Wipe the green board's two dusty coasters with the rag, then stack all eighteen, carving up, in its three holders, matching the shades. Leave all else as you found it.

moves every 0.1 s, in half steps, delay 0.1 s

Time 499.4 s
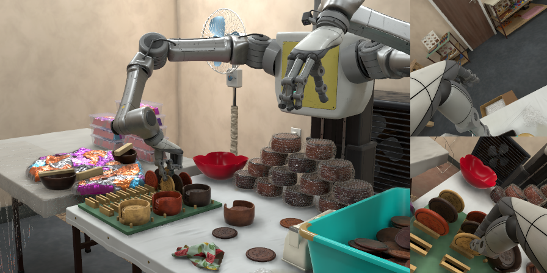C512 R468616646500600500576500565000t517541634i519559635m507547576r489544568e454514693 L549532497500600500570500571104t509510633i525388635m506387635r489387631e648516533

R504436502498500502500t501514495m500500497r500500497e500462512
R508424506490498512500t501514495m500500497r500500497
R512424506482500522500t501514495i503485494m500500497r500501497
R508440488476500526500t501514495m500500497r500501497
R497462464476500526500t501514495m500500497
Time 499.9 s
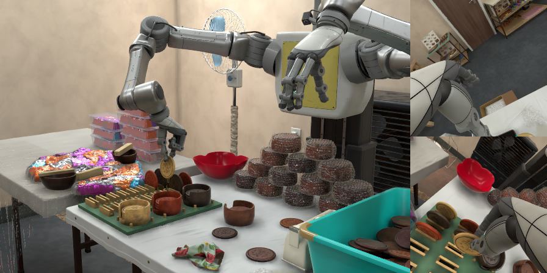C512 R469598645485598488574519565000t517541634i518559636m507547571r489544563e455499702 L549532498500600500570500571104t509510633i525388635m506387635r489387631e648516533

R485486440476500526500t501515495m500500497r500501498
R477502422476500526500t501515495m500501498
R474510416474500526500t501515495m500501498r500501499
R476510418475500528500t501515495r499501499e509498446
R476512418475498528500t501515495e511498442
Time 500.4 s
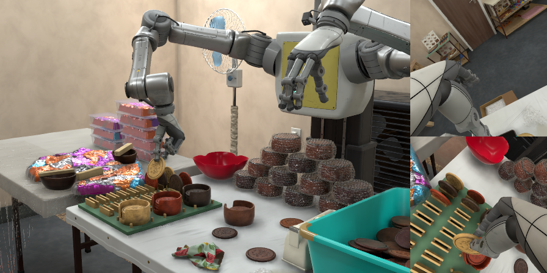C512 R462598624462586467565550557000t517541634i519559635m507548568r489546560e456496693 L549532497500600500570500571104t509510633i525388635m506387635r489387631e648516533

R474514416475498528500t501515495
R472518417475500528500t501515495
R472522419475500528500t501515495
R479536438480500520500t501515495
R487544462486500514500t501515495
